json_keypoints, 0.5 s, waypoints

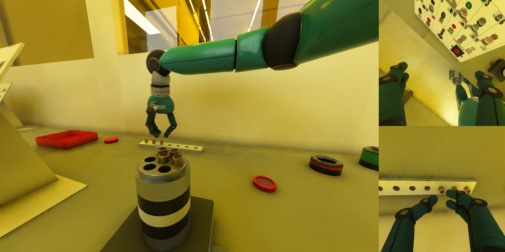R 651 -128 59, 31 -5 -95, 51 85 12, 15, tips 0 -17 146, 12 16 147, -12 15 147. L 361 329 308, 24 0 -97, 0 -100 0, 126, tips 0 75 145, 12 -74 147, -12 -74 147. Base. Camera 190 -38 190, 89 -39 -22, -40 -91 0
{"right": {"points": [614.7, -122.4, 173.3, 642.3, -142.9, 57.0, 660.4, -113.0, 61.4], "thumb": [0.0, -16.8, 145.9], "index": [11.5, 15.9, 147.1], "middle": [-11.5, 15.3, 146.6]}, "left": {"points": [333.0, 328.6, 424.2, 361.1, 255.7, 307.4, 361.7, 401.8, 307.7], "thumb": [0.0, 75.1, 145.4], "index": [11.5, -74.1, 146.5], "middle": [-11.5, -74.1, 146.5]}, "base": [0.0, 0.0, 0.000]}

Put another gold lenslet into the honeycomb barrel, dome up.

{"right": {"points": [623.1, -123.8, 144.0, 650.7, -144.3, 27.7, 668.8, -114.5, 32.0], "thumb": [0.0, -16.0, 145.9], "index": [11.5, 16.0, 147.0], "middle": [-11.5, 15.4, 146.6]}, "left": {"points": [333.1, 328.4, 424.4, 361.2, 255.5, 307.6, 361.7, 401.6, 307.9]}, "base": [0.0, 0.2, 0.000]}
